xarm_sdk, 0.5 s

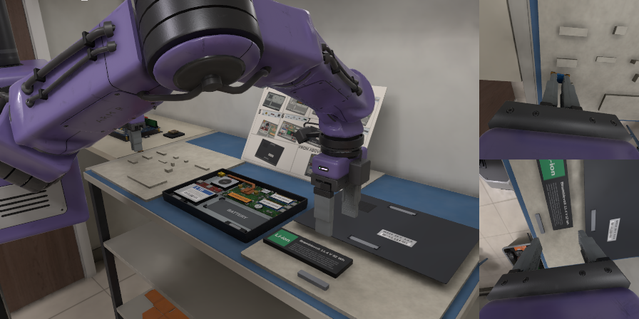R 507 -318 118, 1 0 -100, 96 27 1, 72. L 359 512 53, 0 0 -100, 15 -99 0, 12. Base. Camera 94 -742 445, 44 83 -35, 87 -48 -4
right.set_servo_cartesian([506.9, -317.7, 117.6, 179.6, 0.1, 105.5])
right.set_gripper_position(652)
left.set_servo_cartesian([358.6, 511.7, 53.0, -179.9, -0.2, 8.6])
left.set_gripper_position(106)
base.move(0.0, 0.0, 0.0)

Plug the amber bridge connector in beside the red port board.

right.set_servo_cartesian([507.1, -317.8, 117.4, 179.7, 0.1, 105.5])
left.set_servo_cartesian([395.9, 375.2, 85.8, -180.1, 0.2, 10.8])
left.set_gripper_position(0)
base.move(-0.1, 0.1, 0.0)
